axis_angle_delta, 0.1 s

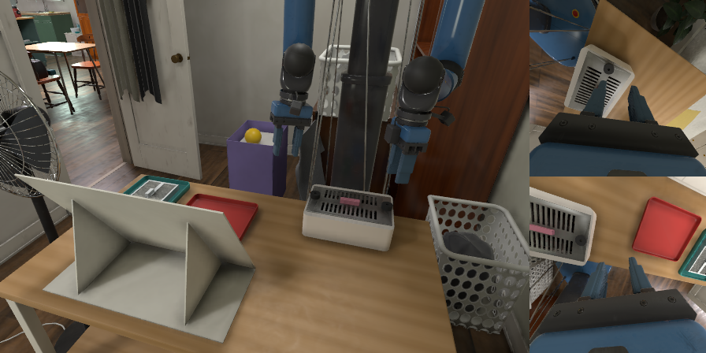R 390 -171 201, 11 -8 -99, 45 -88 12, 40. L 415 106 190, 6 -3 -100, 95 32 5, 40. Base. Camera 1150 4 562, -83 -25 -49, -29 96 0

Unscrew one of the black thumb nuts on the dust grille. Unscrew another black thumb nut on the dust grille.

right position: 0.3 5.0 -1.3; rotation: 0.38 0.57 0.72 6.9
left position: -1.1 -0.5 -0.7; rotation: 0.09 0.07 -0.99 21.1
base: 0.0 0.0 0.0
